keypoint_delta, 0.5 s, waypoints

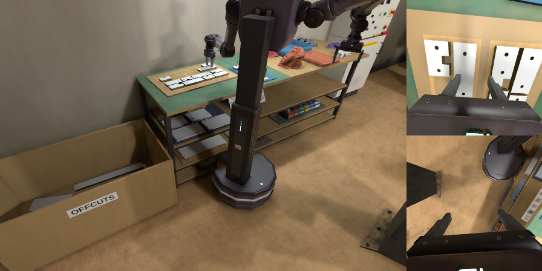R 846 498 1362, 0 100 0, -82 0 57, 110. L 52 729 1964, 1 100 -1, 54 -1 -84, 63. Base. Camera 1635, 0 61 79, 100 0 0

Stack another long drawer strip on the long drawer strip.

R499500500501499501501500501 L461504508500501501500500501 B500500500
